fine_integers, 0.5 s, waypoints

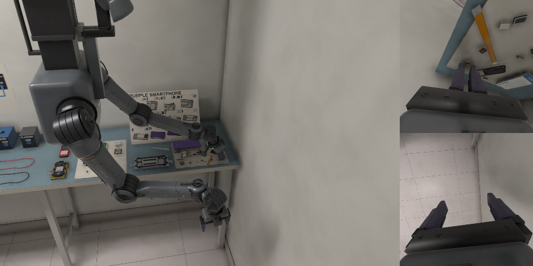R 515 -317 56, 11 24 -97, 99 5 13, 94. L 679 159 20, 40 16 -90, -36 93 0, 15. Base. Camera 240 -1137 1106, 19 80 -56, 98 -21 3
51475,-31708,5577,-20723,-22192,-3815,9400,67932,15922,2025,-4896,26575,1144,1517,0,0,0

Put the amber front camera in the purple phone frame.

51481,-31707,5573,-20723,-22191,-3816,9400,67975,15934,1819,-4894,26567,1135,717,1,4,0
